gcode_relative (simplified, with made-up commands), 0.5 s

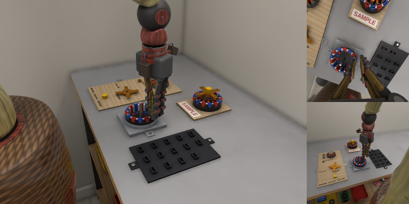R 435 150 63, 0 1 -100, 66 -75 -1, 14. Camera 335 -479 471, 13 85 -51, 99 -16 -1

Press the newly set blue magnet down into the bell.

G91 G1 X-1.0 Y-0.3 Z-5.4 A-0.4 B-0.3 C0.0 S14.0
